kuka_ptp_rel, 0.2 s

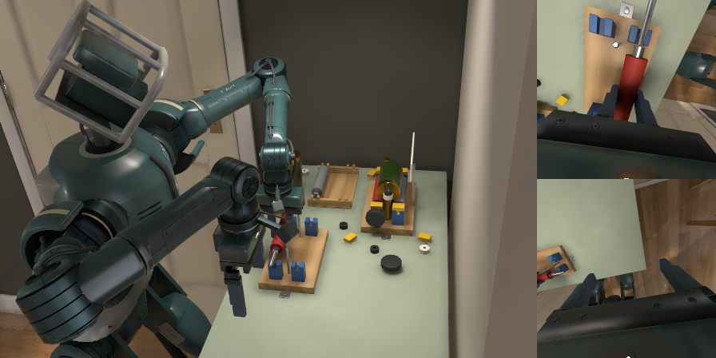R joints 133 51 -108 117 -60 93 -117, 363 -200 271, 0 -1 -100, 0 -100 1, 110. L joints 104 52 -111 133 90 -77 -11, 321 180 85, -1 0 -100, -100 0 1, 29. Torso joints 383. Base. Camera 635 -919 957, -25 81 -53, 97 23 -9

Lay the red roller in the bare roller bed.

R: PTP_REL {A1 -0.03, A2 -0.05, A3 -0.01, A4 -0.06, A5 -0.01, A6 -0.01, A7 -0.02}
L: PTP_REL {A1 -0.72, A2 -0.18, A3 -0.44, A4 -0.17, A5 -0.96, A6 0.50, A7 0.16}
L: GRIP(0.0)
